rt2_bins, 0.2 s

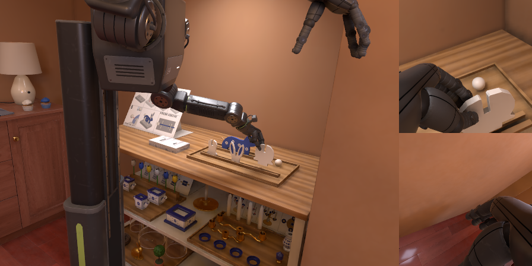R 441 -229 531, 0 0 -100, 100 0 0, 81, tips 13 -10 103, 18 89 104, 3 90 105, -11 90 102, -24 88 86. L 420 435 114, 40 -21 -89, -46 -89 0, 3, tips 13 -32 104, 20 -47 105, 5 -48 105, -9 -34 52, -18 -34 47. Base. Camera 287 -788 532, -10 95 -29, 99 12 5

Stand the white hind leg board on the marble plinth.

0 128 128 128 128 128 128 0 128 128 128 128 128 128 128 128 128 128 128 128 128 128 128 121 135 160 128 128 148 255 128 128 128 128 128 128 128 128 128 128 128 127 128 129 127 128 128 128
